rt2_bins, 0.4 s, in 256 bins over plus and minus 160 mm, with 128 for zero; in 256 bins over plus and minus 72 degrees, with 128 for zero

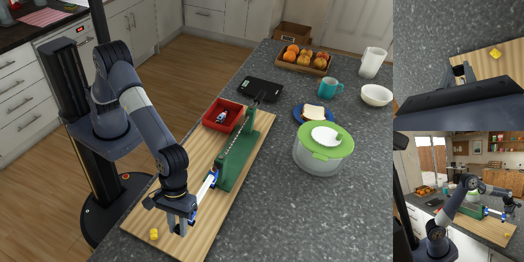R 629 -246 142, 25 -27 -93, -97 -13 -22, 26. Base. Camera 894 -537 899, -42 60 -69, 82 58 1

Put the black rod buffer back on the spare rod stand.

0 127 135 127 128 128 128 255 128 128 128
